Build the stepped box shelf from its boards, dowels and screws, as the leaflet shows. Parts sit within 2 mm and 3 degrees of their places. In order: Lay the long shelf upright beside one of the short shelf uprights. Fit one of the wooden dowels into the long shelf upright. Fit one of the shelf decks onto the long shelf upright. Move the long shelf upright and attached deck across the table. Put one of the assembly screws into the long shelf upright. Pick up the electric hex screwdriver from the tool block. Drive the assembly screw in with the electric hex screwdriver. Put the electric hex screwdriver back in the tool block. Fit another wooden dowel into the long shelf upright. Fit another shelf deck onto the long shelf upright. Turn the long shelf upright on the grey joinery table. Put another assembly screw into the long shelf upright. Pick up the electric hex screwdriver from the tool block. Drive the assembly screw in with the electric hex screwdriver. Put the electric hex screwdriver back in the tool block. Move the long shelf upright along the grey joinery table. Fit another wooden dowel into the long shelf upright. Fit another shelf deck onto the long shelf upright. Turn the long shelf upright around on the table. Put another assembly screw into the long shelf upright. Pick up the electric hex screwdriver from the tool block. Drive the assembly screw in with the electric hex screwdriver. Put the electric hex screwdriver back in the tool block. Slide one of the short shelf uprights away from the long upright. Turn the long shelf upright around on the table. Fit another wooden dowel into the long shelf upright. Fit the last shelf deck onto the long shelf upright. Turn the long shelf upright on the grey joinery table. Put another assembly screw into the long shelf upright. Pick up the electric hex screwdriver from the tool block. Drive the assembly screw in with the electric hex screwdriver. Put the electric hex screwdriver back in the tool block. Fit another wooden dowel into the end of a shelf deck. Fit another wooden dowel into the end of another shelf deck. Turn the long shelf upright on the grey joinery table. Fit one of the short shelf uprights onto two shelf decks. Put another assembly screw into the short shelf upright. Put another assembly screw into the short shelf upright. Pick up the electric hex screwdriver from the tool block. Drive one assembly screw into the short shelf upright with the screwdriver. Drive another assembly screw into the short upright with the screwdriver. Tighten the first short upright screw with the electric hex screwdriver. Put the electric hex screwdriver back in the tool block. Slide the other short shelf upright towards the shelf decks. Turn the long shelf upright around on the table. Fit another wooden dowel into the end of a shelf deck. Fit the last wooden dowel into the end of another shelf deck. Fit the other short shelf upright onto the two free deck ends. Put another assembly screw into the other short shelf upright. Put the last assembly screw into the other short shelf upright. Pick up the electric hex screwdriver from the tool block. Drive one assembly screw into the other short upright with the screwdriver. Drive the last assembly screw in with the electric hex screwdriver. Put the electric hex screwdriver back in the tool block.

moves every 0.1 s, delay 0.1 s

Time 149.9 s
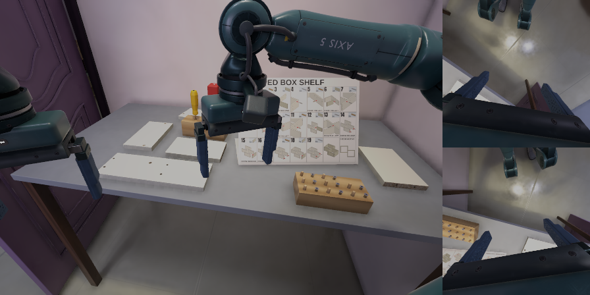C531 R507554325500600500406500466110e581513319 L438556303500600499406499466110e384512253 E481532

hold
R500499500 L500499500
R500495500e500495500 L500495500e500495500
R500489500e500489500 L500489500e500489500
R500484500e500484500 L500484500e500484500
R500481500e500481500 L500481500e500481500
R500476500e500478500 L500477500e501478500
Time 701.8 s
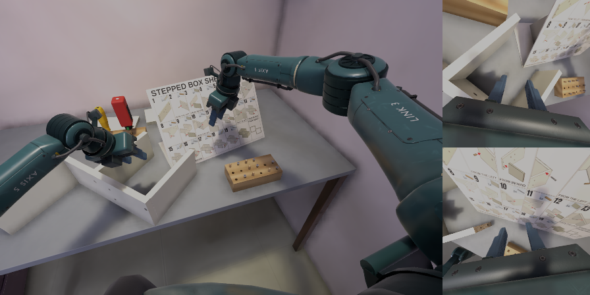C541 R494600400474595516553500585040e556537334 L437607359520586547596473510040e397571263 E478542

L478497498480475498500
L478495495481475499500
L475494492482474500500
L474494489483473500500
L471494485484473500500
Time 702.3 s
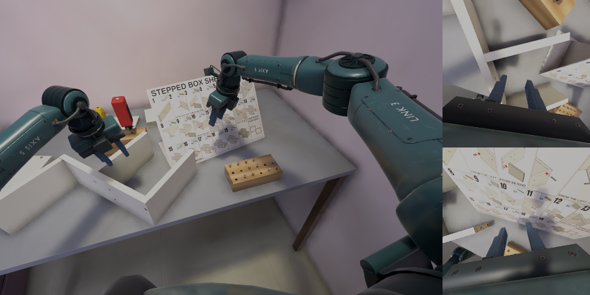C541 R494600400474595516553500585040e556537334 L424605356506598520577483562040e403563272 E478542

L470494483485474500500
L473496484488479500500
L479497487491485501500
L488499492495492501500
hold
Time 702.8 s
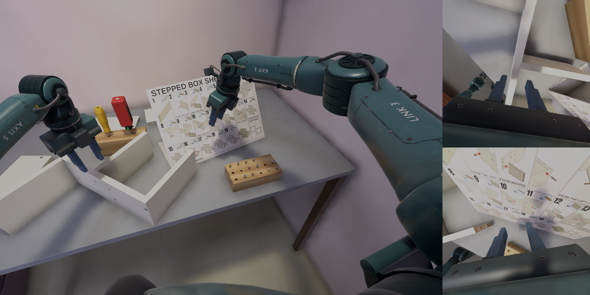C541 R494600400474595516553500585040e556537334 L410602348502600499547500588040e403557274 E478542

hold
L500500500500500500500
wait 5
L502513500
L504527500500500501500
L504536499
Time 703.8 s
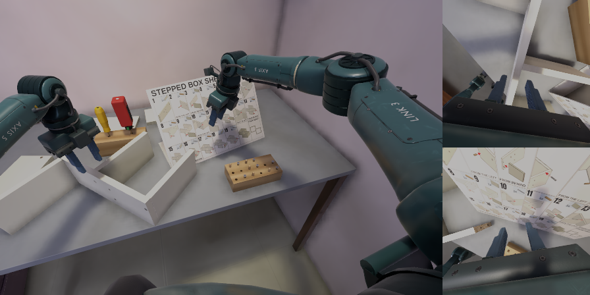C541 R494600400474595516553500585040e556537334 L410604348502600499546500589040e403558274 E478542

L502537500
L500538500
L500536500
L500532500
L500526500
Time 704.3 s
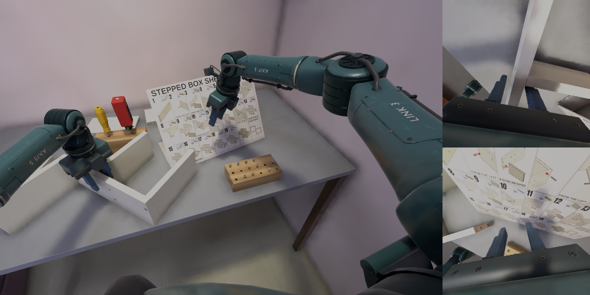C541 R494600400474595516553500585040e556537334 L411624348501600498546501589040e406565274 E478542

L500515500
hold
hold
hold
hold
L500500500500500500460
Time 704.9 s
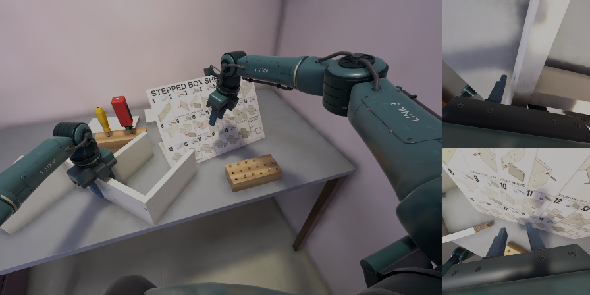C541 R494600400474595516553500585040e556537334 L411631348501600499546501589040e408568274 E478542

hold
hold
hold
hold
hold
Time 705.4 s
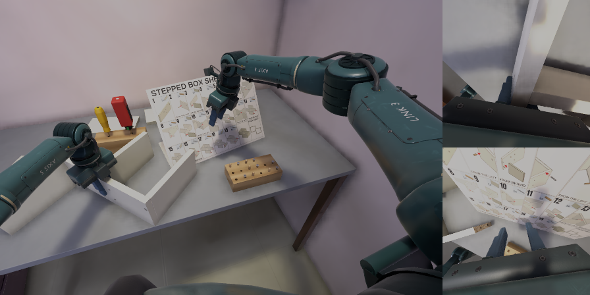C541 R494600400474595516553500585040e556537334 L411631348501600499546500589018e408568274 E478542

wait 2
L500489500
L500478500
L500469502500500499500
L502464503
L501475502
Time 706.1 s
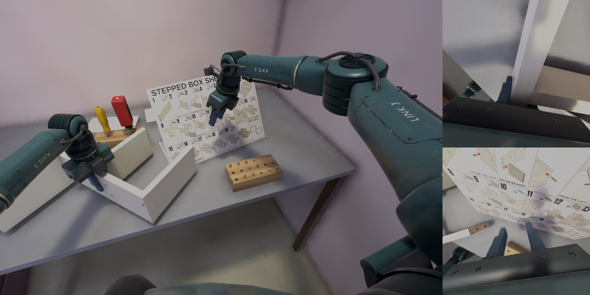C541 R494600400474595516553500585040e556537334 L411624347502600497546502589018e407566274 E478542

L500488501
hold
hold
L501494501502500499500
hold
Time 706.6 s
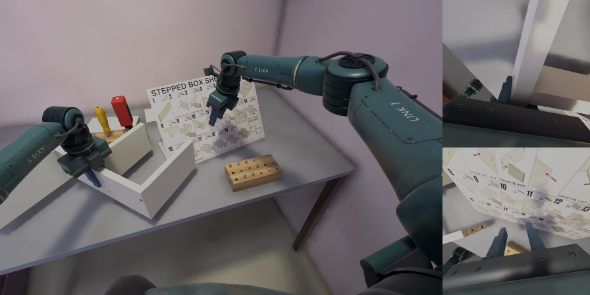C541 R494601400474595516553500585040e556537334 L411621347502600497546502589018e406564274 E478542

hold
L501495500502500500500
hold
hold
L500495500
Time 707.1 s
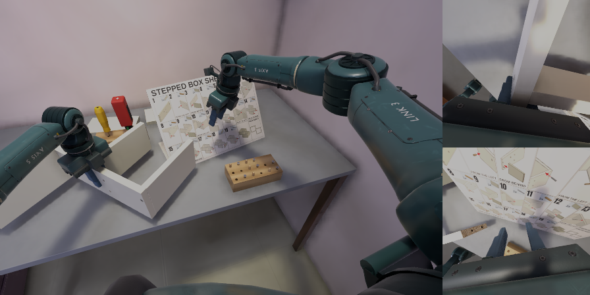C541 R494601400474595516553500585040e556537334 L411620347502600499546501589018e405564273 E478542

L497495497501503499500
L490495489501510499500
L483495482501516500500
L478495478502520500500
L478495477501521499500
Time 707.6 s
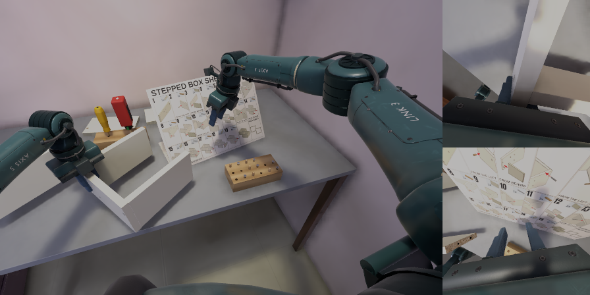C541 R494601400474595516553500585040e556537334 L406620342501600498562500579018e400565269 E478542

L477495476501520499500
L477495476501520500500
L477495476501520500500
L479494477501520500500
L481495477501520499500
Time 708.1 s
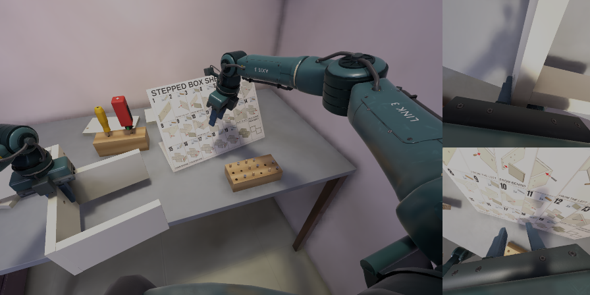C541 R494601400474595516553500585040e556537334 L394620329501600498589500546018e388565256 E478542

L483495477500520499500
L484495477500520500500
L488495479500520500500
L494495480500521499500
L498495482500521499500
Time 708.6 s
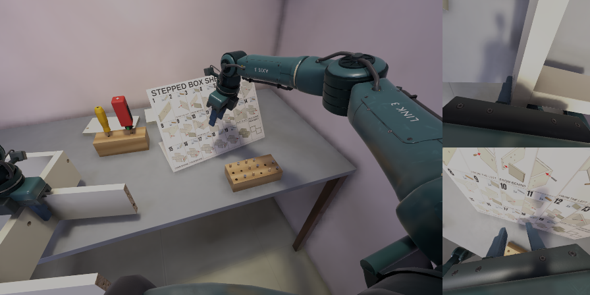C541 R494601400474595516553500585040e556537334 L386620317500600498600501506018e380564244 E478542

L500495483500520499500
L500495484500520499500
L500495486500521499500
L500495488500521500500
L501495489499520500500
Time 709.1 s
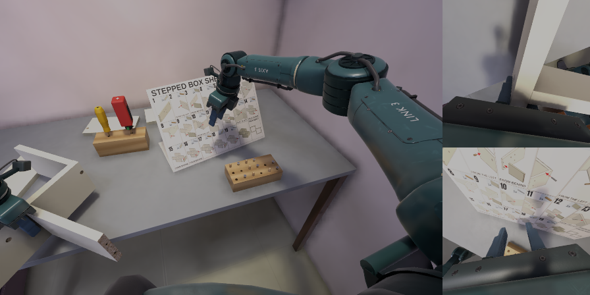C541 R494601400474595516553500585040e556537334 L385620309499600499595500468018e376562235 E478542

L500495491499520500500
L500495494499520499500
L501495496500521499500
L501495497499520500500
L501495498498519500500
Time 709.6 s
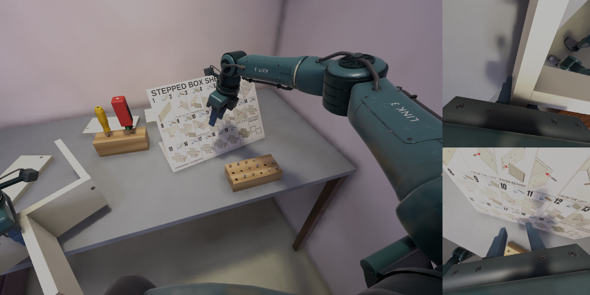C541 R494601400474595516553500585040e556537334 L385620305498600500571501429018e374561231 E478542

L501495499498520499500
L502495500499520499500
L504495502499520500500
L509495506499520500500
L514495512499521500500
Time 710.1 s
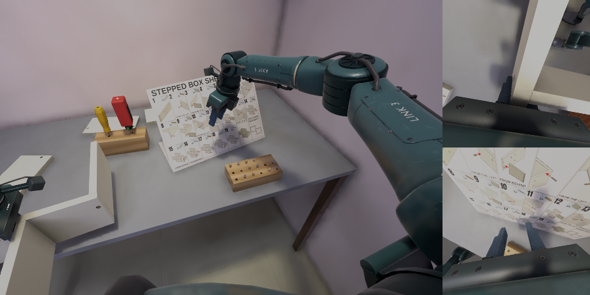C541 R494601400474595516553500585040e556537334 L386620305498600499541500409018e374560232 E478542

L520495519499521500500
L526495525500521499500
L530495530500520499500
L530495532499520500500
L529494534499521501500
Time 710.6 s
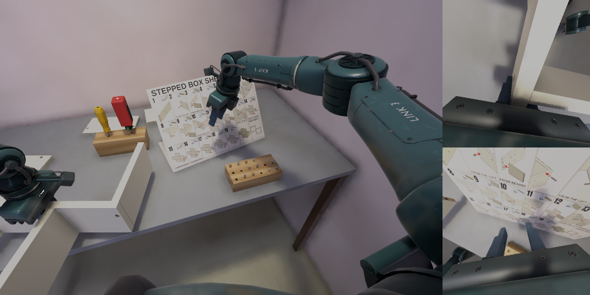C541 R494601400474595516553500585040e556537334 L397621316499600500500500400018e379561244 E478542

L528494534500521500500
L527495535500520500500
L526495536500519500500
L526495537500518500500
L525495536500518501500
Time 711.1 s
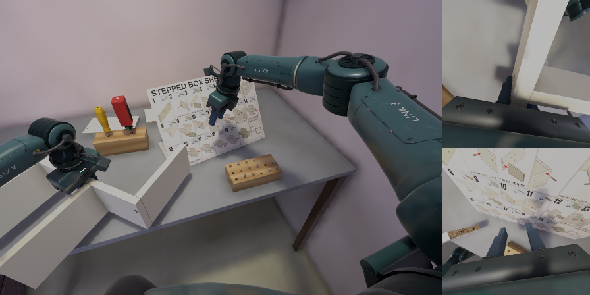C541 R494601400474595516553500585040e556537334 L413621338499600500457500410018e392561263 E478542

L522494534500517501500
L518494530500514501500
L513495521500509501500
L506495509500504501500
hold
